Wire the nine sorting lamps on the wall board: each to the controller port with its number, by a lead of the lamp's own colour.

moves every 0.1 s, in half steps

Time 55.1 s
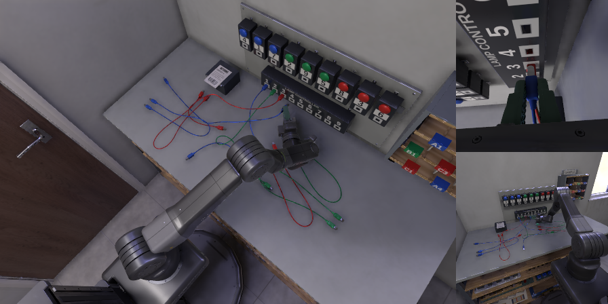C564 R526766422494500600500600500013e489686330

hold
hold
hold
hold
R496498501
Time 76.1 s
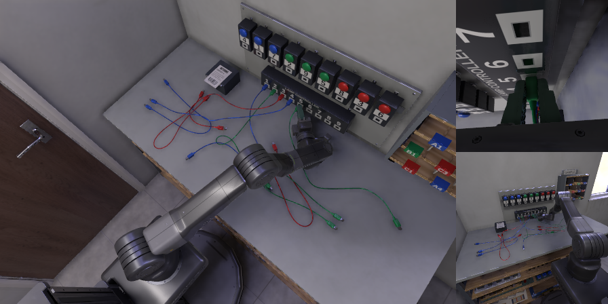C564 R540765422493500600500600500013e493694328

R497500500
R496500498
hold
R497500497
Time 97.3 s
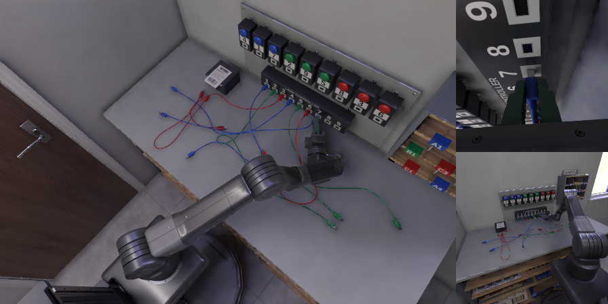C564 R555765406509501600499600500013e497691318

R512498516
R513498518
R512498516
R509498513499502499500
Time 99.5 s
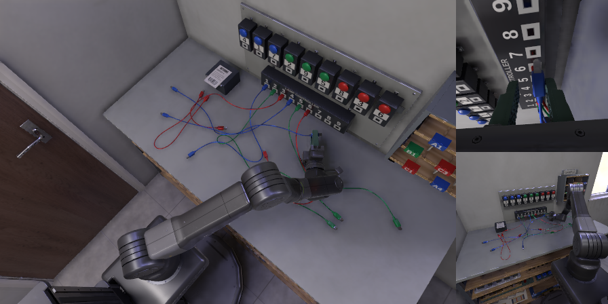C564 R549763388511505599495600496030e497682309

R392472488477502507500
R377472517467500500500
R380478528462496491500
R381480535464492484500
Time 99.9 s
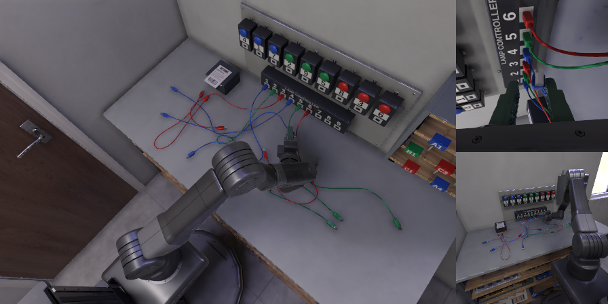C564 R524758392511528595497596472030e482659312

R381484541467490481500
R382486545470488482500
R383488547473484479500
R384490548477482478500
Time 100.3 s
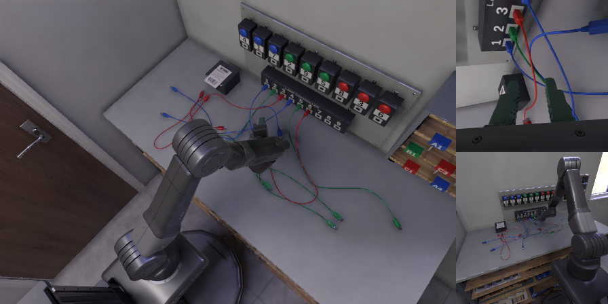C564 R501756400509545589513588454030e463645320

R386492550478480476500
R387496551480478475500
R388498553481478474500
R390500554484478471500
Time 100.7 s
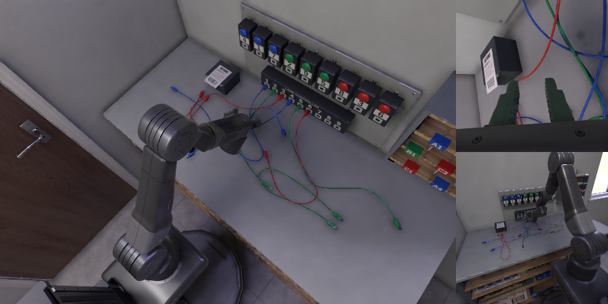C564 R474755414505558581540573445030e446638327

R391502556486478470500
R392506557487478468500
R394508559489478467500
R395512560490478466500
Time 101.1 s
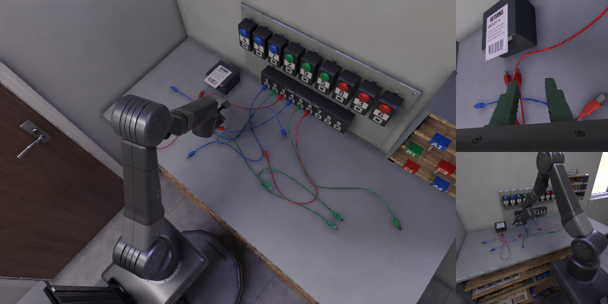C564 R453756425507564577562557447030e430637336

R398514563492478464500
R402520565493480460500
R409526566492484456500
R425532563494488452500
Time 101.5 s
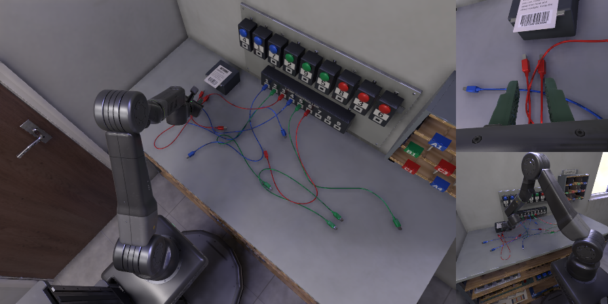C564 R430762441518565574585527455030e415642347

R445532558497492452500
R471526545498496459500
R492518527497500467500
R504508510499502482500
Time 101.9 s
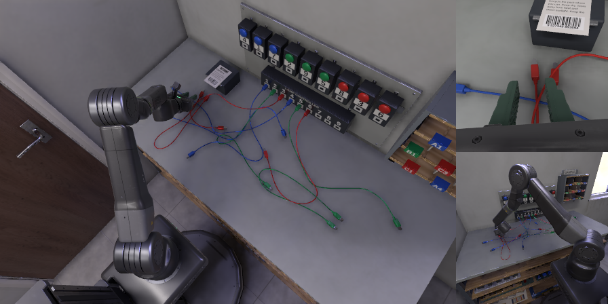C564 R424768450533560573590502457030e404652357

hold
hold
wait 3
R502500496
R503500494
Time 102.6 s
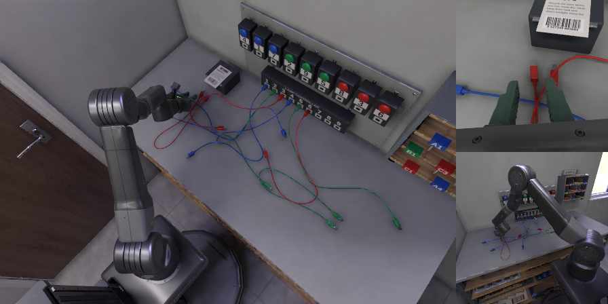C564 R424768450535559573590500457030e403653358

hold
hold
hold
R505492493505512509500
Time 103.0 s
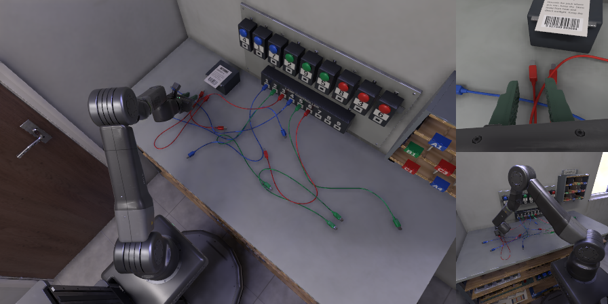C564 R425768450535559573590501456030e403653358

R513486488508524520500
R527482479511534527500
R540480469511542530500
R551480461511544530500
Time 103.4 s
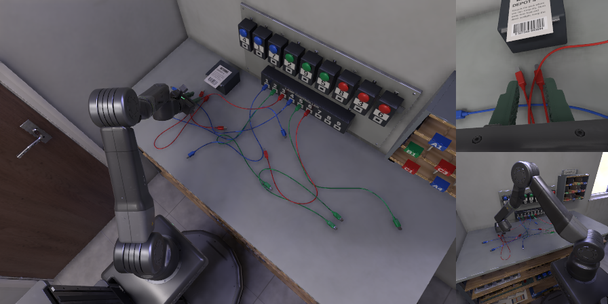C564 R431765445542561567572523434030e406650355

R563480453511546530500
R572480445511546527500
R576480441510546526500
R581482440510548526500
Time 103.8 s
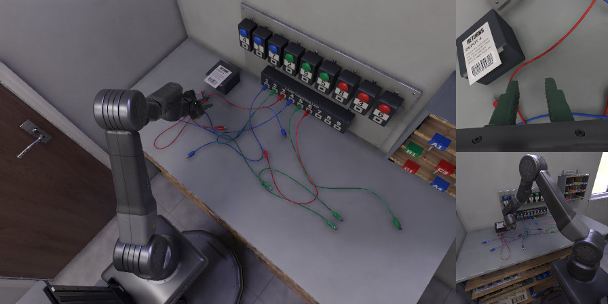C564 R447761434550566556538541417030e413644349

R584482440512550525500
R584484437513548523500
R584484437515548522500
R584486437513550520500
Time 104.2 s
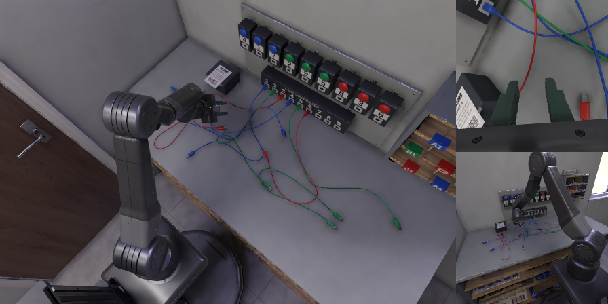C564 R466758421557571543498553415030e422640342

R585488439513550520500
R584488440516550521500
R582490442516550518500
R579494444516548518500
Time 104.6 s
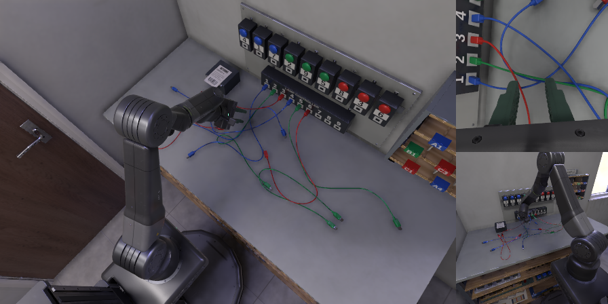C564 R484756408559575529459559430030e432638336

R576496447519548518500
R575498448519550518500
R572502454518548516500
R566506462519548518500
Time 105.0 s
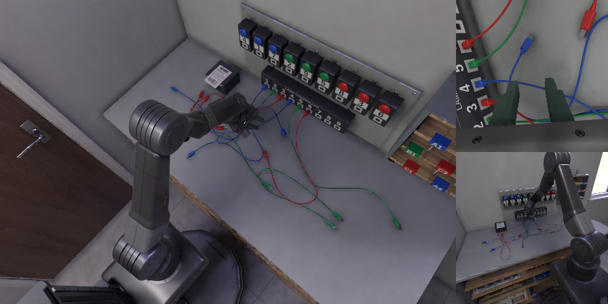C564 R501756398557580518430559460030e441638331

R560510467519548518500
R551516476519544518500
R540520485519540515500
R527520494515534513500
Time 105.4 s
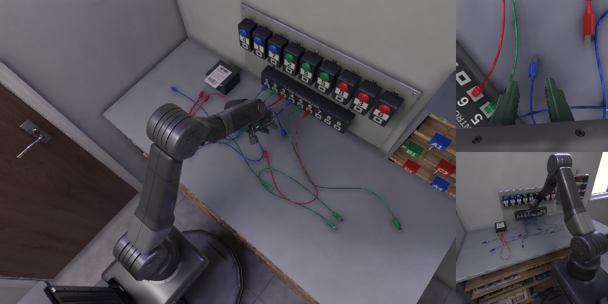C564 R511760393551585512415552494030e449641330

R516520499511526512500
R508510500505514506500
hold
R499498499
hold
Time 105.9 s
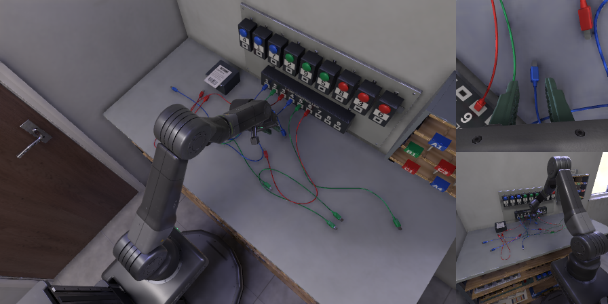C564 R513763394549587510413549504030e452644331

hold
hold
R497498500
hold
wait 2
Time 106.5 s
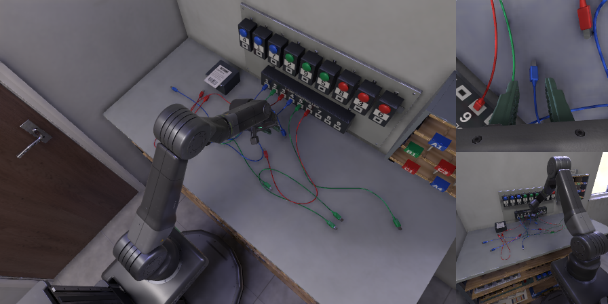C564 R513763394549587510413549503030e452644331

R516532512496504501496
R536566524489508502500
R538574527486508502500
R530558521489508502500
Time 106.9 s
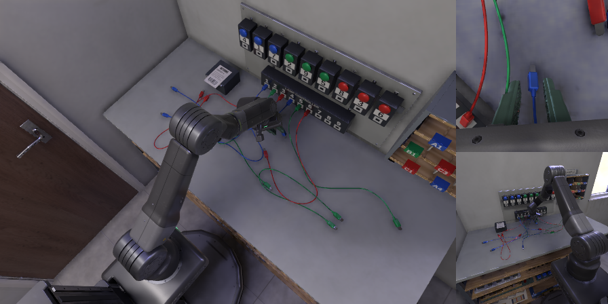C564 R519774398548588502412548504026e459655339

R522540512493506501500
R517528506
R511518503
R506510500
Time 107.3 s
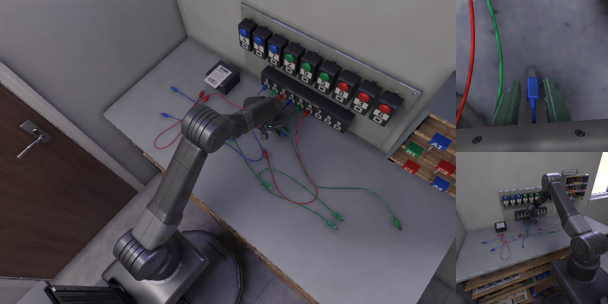C564 R523781400547588498412547505026e462663343

R501504499
hold
hold
R499498499500500500474
hold
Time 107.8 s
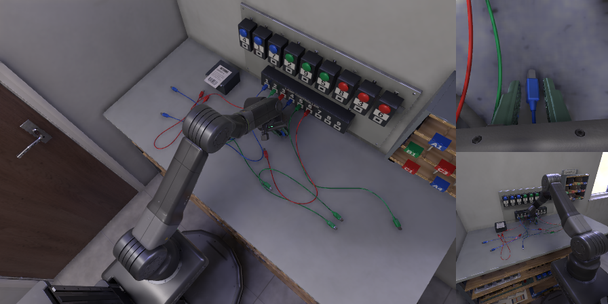C564 R523782400547588498412547505026e463664343

hold
hold
hold
hold
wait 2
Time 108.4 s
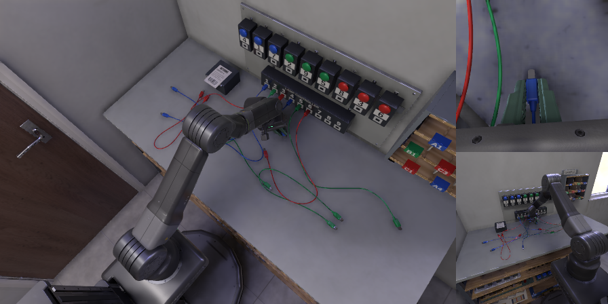C564 R523782400547588498412547505013e463664343

R483466491
R470432482
R466406466
R475404455501496499500
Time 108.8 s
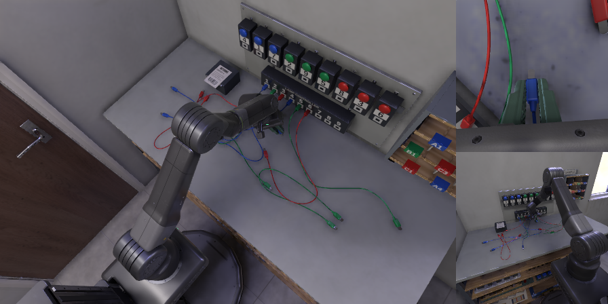C564 R518770397548588498412548505013e457653338

R500432462509480489500
R522470474517464480500
R535492482520458477500
R538498485521458476500
